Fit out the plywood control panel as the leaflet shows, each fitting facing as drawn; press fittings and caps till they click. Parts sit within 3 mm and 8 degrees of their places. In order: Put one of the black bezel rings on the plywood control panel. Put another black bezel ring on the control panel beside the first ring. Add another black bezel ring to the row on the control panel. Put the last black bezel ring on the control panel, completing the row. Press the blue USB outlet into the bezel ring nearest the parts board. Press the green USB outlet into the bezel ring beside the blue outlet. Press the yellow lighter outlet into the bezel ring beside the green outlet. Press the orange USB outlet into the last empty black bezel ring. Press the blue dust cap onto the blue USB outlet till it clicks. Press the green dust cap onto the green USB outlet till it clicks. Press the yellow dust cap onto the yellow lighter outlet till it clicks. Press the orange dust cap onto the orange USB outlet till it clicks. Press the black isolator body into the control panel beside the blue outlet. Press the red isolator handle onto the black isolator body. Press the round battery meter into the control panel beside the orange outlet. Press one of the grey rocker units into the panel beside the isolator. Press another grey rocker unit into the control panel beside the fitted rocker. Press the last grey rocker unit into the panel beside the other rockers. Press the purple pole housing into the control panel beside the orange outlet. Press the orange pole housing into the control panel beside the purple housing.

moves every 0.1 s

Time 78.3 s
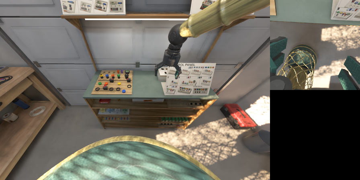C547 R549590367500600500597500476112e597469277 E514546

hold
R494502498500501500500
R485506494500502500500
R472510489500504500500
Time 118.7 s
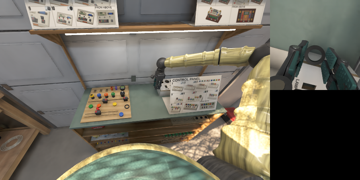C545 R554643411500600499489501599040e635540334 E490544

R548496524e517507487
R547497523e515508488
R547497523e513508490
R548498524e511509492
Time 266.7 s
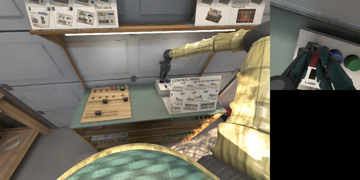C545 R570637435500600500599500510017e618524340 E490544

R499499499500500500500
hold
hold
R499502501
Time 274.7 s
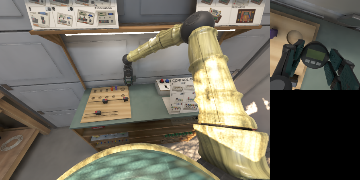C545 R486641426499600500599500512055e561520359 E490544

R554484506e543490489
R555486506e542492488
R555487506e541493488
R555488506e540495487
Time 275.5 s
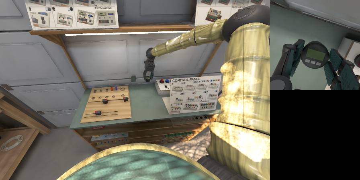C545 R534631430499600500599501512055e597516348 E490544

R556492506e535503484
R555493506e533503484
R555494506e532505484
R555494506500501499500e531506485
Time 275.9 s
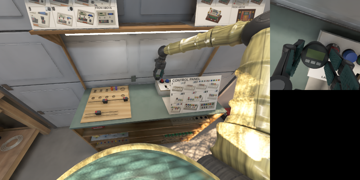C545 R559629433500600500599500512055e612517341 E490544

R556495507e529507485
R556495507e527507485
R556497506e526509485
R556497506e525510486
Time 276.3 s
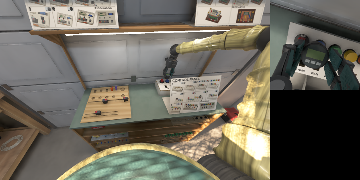C545 R584627435500600500599500511055e624521334 E490544

R555498506e522510487
R555499506501500500500e521511488
R556500506e519511489
R556501506e517513491
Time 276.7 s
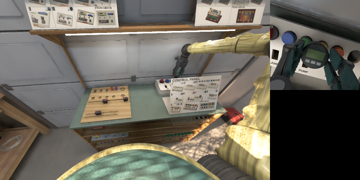C545 R605627437499600500599501511055e634527329 E490544

R555503506e515515494
R555506506e513516496
R553510506e511516498
R549516506e508518501
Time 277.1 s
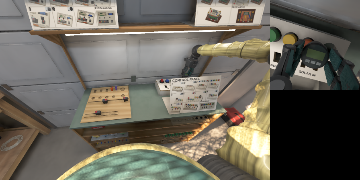C545 R632631440499600500599501511055e640534327 E490544

R537518504e505516503
R521519502e502512503
R508513501e501508503
hold
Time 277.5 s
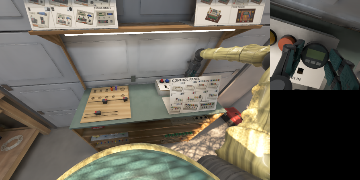C545 R640638441499600500599501511055e640540327 E490544

hold
hold
R498499499
hold
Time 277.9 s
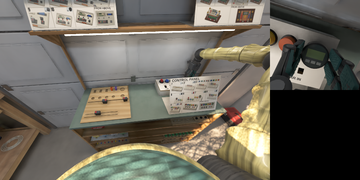C545 R640638441500600500599500511055e640539327 E490544

hold
R498499499
hold
hold
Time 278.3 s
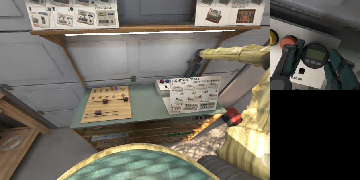C545 R640638441500600500599500511055e641539328 E490544

hold
hold
R498499499
R498500498
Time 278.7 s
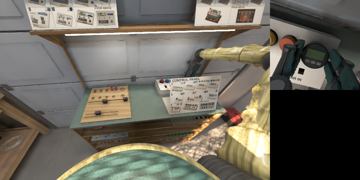C545 R640639441500600500599500511055e641540328 E490544

R499502496500499499500
R499504496
R500505498
R499505500
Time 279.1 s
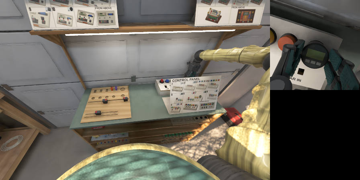C545 R640641440500600500599500512055e642540327 E490544

R499504500
R499504499
R499504499
R499505500
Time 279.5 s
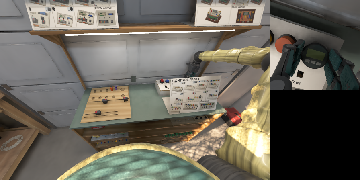C545 R640643440500600500599500512055e641541328 E490544

R499505500
R499504499
R499504499
R499505499
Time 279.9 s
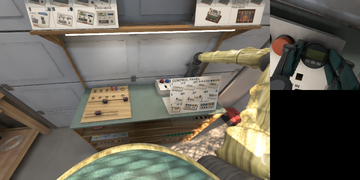C545 R640645440500600500599500512055e641542329 E490544

R499505500
R499505500
R499505499
R499507499
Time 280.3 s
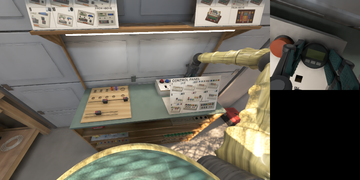C545 R640647440500600500599499512055e641542330 E490544

R499510499
R499512499
R499514499
R499500500
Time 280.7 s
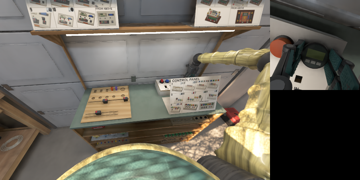C544 R641647441500600500599500512055e641543330 E490544

hold
hold
hold
hold
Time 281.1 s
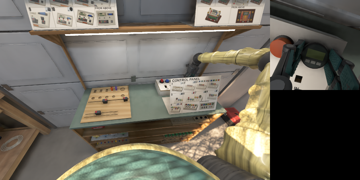C545 R640647440500600500599500512055e640542329 E490544

hold
R499499500
hold
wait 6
R499499500500500500510
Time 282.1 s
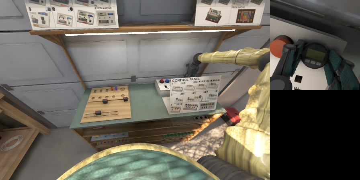C545 R640647440500600500599500512055e641542329 E490544

R499499500500500500509
hold
hold
R499498499
R499493499
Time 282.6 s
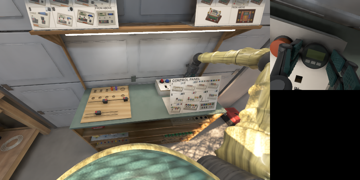C545 R640647440500600500599500512064e641542329 E490544

R497487498
R489482497500498500500
R479480495500496500500
R465483492500493500500
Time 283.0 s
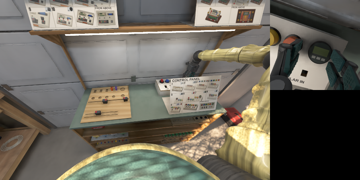C545 R637641439500600500599500514064e640538327 E490544

R452486489500491500500e498486495
R446489487500490500500e496487498
R445493487500490500473e493487500
R445495486500489500500e491487503
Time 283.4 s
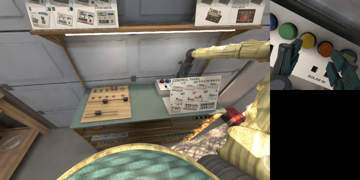C545 R614636435500600501596499528064e639531326 E490544

R445497485499489500500e490488504
R445497485499489501500e488489506
R445498484500490501500e487490507
R446499483500490501500e486490507
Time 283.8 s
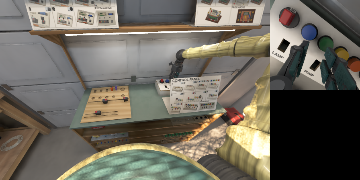C545 R591635428500600500590499543037e634526328 E490544

R446499483500489500500e485490508
R446500482499489500500e483491510
R446501482499490501500e482492511
R446502481500490501500e481492511
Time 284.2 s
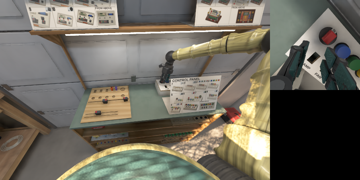C545 R571635422501600500583499556037e626521332 E490544

R447501481500489500500e479492511
R447501480500489501500e477492512
R447502479500489501500e477493512
R448502479500490500500e476494513
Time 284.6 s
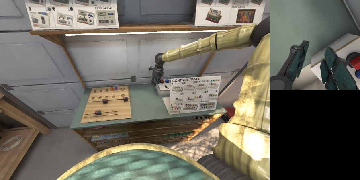C545 R545636413500600500572499570037e616517338 E490544

R448502479499490500500
R449503478499489501500
R449503477500489501500e471495512
R449503477500489501500e470496513
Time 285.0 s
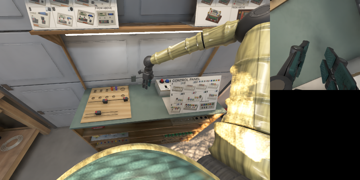C545 R522637404500600500560500580037e603514343 E490544

R449503476500489500500e468497513
R449504476500490500500e467497513
R449504475500490501500e466498512
R450503475500490501500e465498511
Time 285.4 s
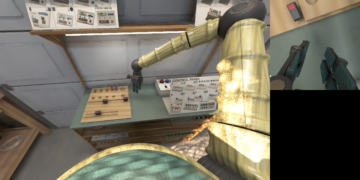C545 R503639395501600500548499588037e588513349 E490544

R451505474500489500500e463500511
R451505474499489500500
R451505474499490501500
R451505474500490501500e461502508
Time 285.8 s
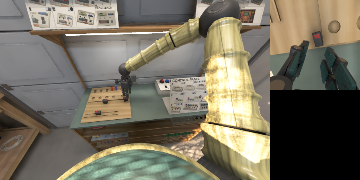C545 R482641384501600500533500594037e571512354 E490544

R451505473500489501500e460504507
R452505473500489501500e460505506
R452506472500489500500e458505505
R452506471500490500500e457506504
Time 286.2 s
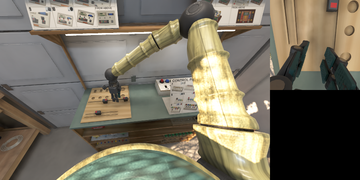C545 R458643372500600500515500599037e552514356 E490544

R452507471500490501500e457507502
R453507471500489501500e457508501
R454508470500489501500e457510500
R456509471500490500500e457510498
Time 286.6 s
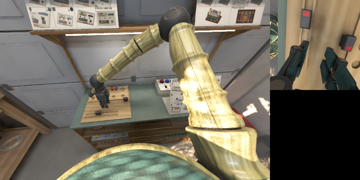C545 R437647359500600500500500600037e533517357 E490544

R460509474500491500500e462511498
R470509480500493501500
R481508488500495501500
R492505495
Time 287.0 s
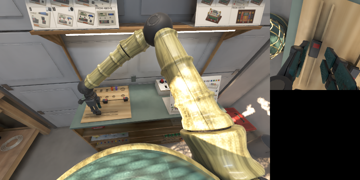C545 R423651351500600500489500599037e520521356 E490544

hold
hold
hold
hold
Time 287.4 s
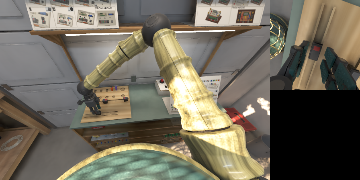C545 R423651350500600500488500599037e519522356 E490544

hold
R501500500
hold
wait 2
R500507500
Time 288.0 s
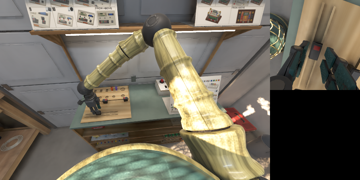C545 R423651350500600500488500599037e519522356 E490544

R499513500
R499513500
R499509500
R500504500
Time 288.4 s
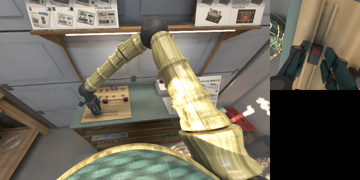C545 R423656350500600500488500599037e517524357 E490544

hold
hold
R500500500500501500473
hold
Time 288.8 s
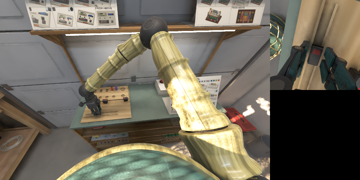C545 R423656350500600500489500599027e517524357 E490544

hold
hold
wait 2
R500495500
R500487500e508496500
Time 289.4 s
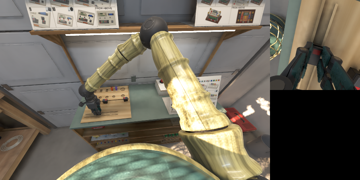C545 R423656350500600500489500599021e517524356 E490544

R506482504500501500500
R518483510500504500500
R530485518499508500500
R540487524499512500500e542488503
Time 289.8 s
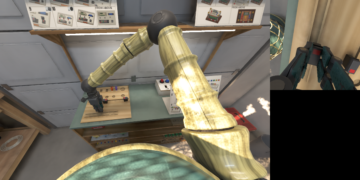C545 R430648355500600500495500600021e526518356 E490544

R547490527500514500500e545488502
R549491528500515500500e544488499
R547491528500516499500e543489497
R547492528500516499500e542492497
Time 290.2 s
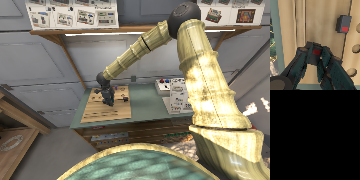C545 R448645365499600500514500599021e546514356 E490544

R549493528500515499500e542491495
R549493527500515500500e541492494
R549493526500515499500e540493493
R549493527500515499500e540494492
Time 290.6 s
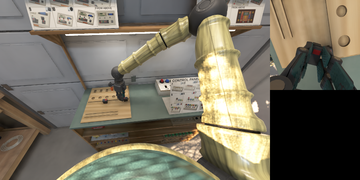C545 R472641378499600500540500592021e565511354 E490544

R549495526500516499500e539496491
R549494525500516500500e538497489
R550494525500515500500e537498489
R550494524500515499500e536498489
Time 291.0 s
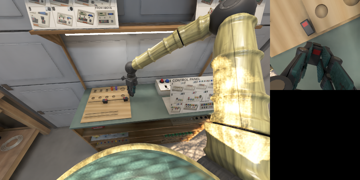C545 R494639389499600500560501580021e582509349 E490544

R550495524500515499500e534499488
R550496523500515499500e533500487
R551495523501515499500e533501486
R552495522501515499500e532501486
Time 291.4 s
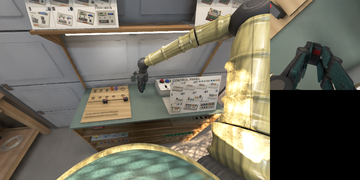C545 R516637399499600500576501564021e598510343 E490544

R552496520500515499500e531502486
R552496520500516500500e529502486
R552497519500516499500e528503486
R553497517500515499500e527504486
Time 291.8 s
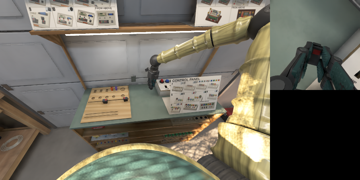C545 R539636407499600500590501545021e611512337 E490544

R553497515500515499500e527504484
R553497514500515500500e525504484
R553500512500515499500e524505485
R551500510500514499500e523505485
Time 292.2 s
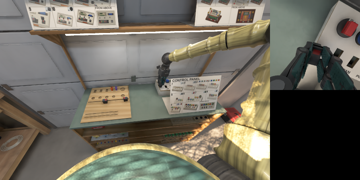C545 R563635413499600500597501523021e623514330 E490544

R542503506500511499500e518505488
R529505503500508499500e512504492
R516504501500504499500
R505502500
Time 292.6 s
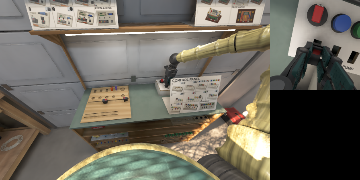C545 R577637415500600500599500511021e629516326 E490544

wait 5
R499499500
hold
R499499499
R499499499
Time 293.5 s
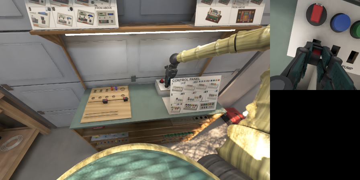C545 R577637414500600500599500511021e629516326 E490544

hold
hold
R498501502
R498502504500501500500
R498503504
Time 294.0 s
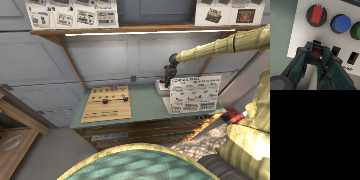C545 R576637415500600500599500511021e628516327 E490544

R498503502
R499504500
R500505499
R500506499
